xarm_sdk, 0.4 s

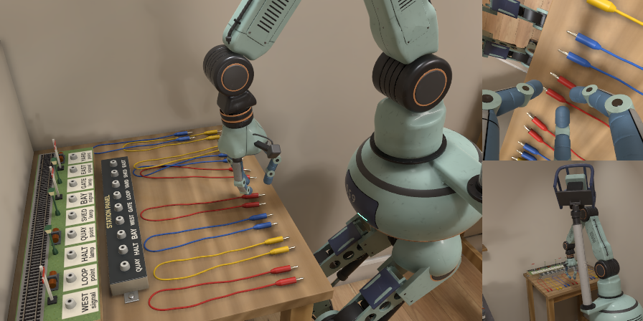R 322 36 64, -17 2 -98, 98 -10 -18, 30, tips 0 -34 146, 15 9 146, -15 8 147. Base. Camera 557 744 612, -24 -80 -55, -96 29 0
arm.set_servo_cartesian([322.2, 36.3, 64.2, -169.9, 0.0, 84.3])
arm.set_gripper_position(179)
arm.move_thumb(0.0, -34.2, 146.4)
arm.move_index(14.9, 9.2, 146.4)
arm.move_middle(-14.9, 8.4, 146.9)
base.move(0.0, 0.0, 0.0)

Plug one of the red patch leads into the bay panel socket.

arm.set_servo_cartesian([322.1, 36.0, 64.0, -177.9, -0.2, 84.3])
arm.set_gripper_position(176)
arm.move_index(15.2, 8.9, 146.4)
arm.move_middle(-14.2, 7.8, 146.7)
base.move(-0.2, 0.3, 0.0)
